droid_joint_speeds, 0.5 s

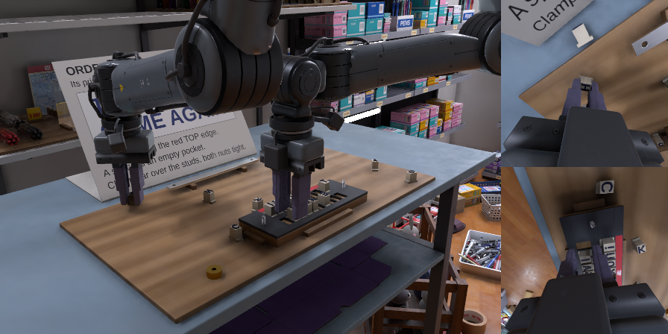R joints -4 6 -54 96 -31 -89 -4, 212 50 852, 0 0 -100, 100 -2 0, 28. L joints 11 0 -6 74 -14 -84 -26, 484 189 835, 0 0 -100, -73 -69 0, 15. Torso joints 595. Base. Camera -245 574 1177, 68 -65 -34, -70 -72 -3

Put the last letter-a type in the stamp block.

[-0.36, 0.16, 0.51, 0.44, 0.02, -0.08, -0.07, 0.66, -0.13, -0.04, -0.07, 0.39, -0.06, -0.30, 0.00, 1.00, 0.000, 0.000, 0.000, 0.000]
